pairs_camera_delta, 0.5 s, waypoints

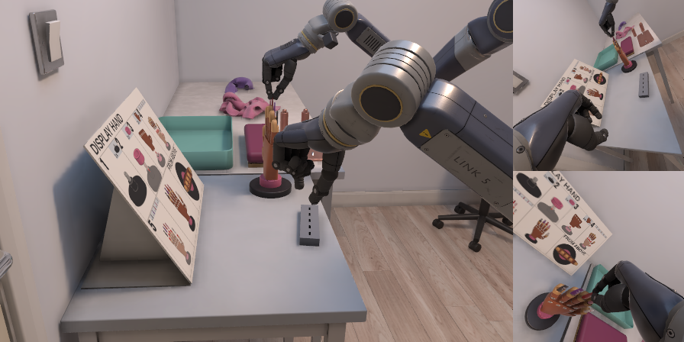R 41 -187 1091, -17 84 52, -99 -14 -10, 0, tips 16 42 124, 18 52 126, 6 45 63, -10 43 56, -22 42 51. L 73 25 649, -11 84 54, 49 51 -71, 11, tips 15 -28 124, 15 -66 126, 6 -44 74, -10 -40 66, -21 -39 59. Base. Camera 494, 0 -92 -38

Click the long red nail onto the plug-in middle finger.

R: position x=+0 y=+10 z=+3 rotation rx=+0.0 ry=+0.2 rz=-0.1 thumb thumb_x=+3 thumb_y=+12 thumb_z=-4 index index_x=+1 index_y=-13 index_z=-5 middle middle_x=+0 middle_y=-1 middle_z=+0 ring ring_x=+0 ring_y=-1 ring_z=+0 little little_x=+1 little_y=+0 little_z=+1 | L: position x=+0 y=+0 z=-1 rotation rx=+0.1 ry=+0.0 rz=+0.0 grip=-1 thumb thumb_x=+0 thumb_y=+0 thumb_z=+0 index index_x=+0 index_y=+0 index_z=+0 middle middle_x=+0 middle_y=+0 middle_z=-1 little little_x=+0 little_y=+0 little_z=+0 | base forward=+0 left=+0 turn_left=+0.0
